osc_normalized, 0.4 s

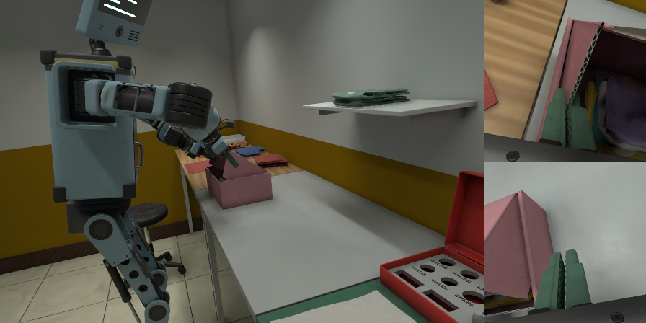R 407 -169 201, 57 14 -81, 0 -99 -17, 4. L 391 186 151, 79 1 -61, 5 -100 4, 3. Base. Camera 148 -1209 466, 26 94 -24, 95 -29 -10

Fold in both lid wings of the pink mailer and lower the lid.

[0.269, 0.052, 0.105, 0.140, 0.348, 0.063, 0.96, 0.000, 0.000, 0.000, 0.000, 0.000, 0.000, 0.93, 0.000, 0.000, 0.000]
